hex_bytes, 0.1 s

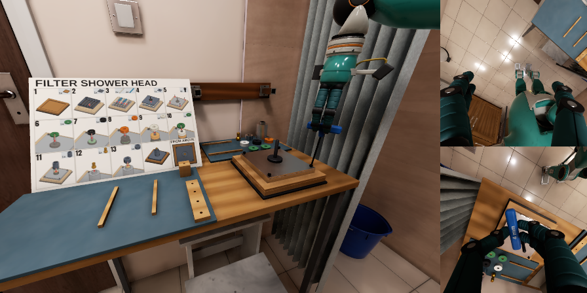R 250 95 374, -2 100 1, -66 -1 -75, 10, tips 0 -13 145, 12 13 146, -12 15 146. L -298 -137 -91, 0 100 0, 62 0 78, 126, tips 0 75 145, 12 -74 147, -12 -74 147. Base. Head -52 22. Camera 252, 0 37 93, 100 0 0

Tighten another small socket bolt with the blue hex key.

80180180D800800800FFF800800800800800800800800800800800800800800800000800800800800800800800800800800800800800800
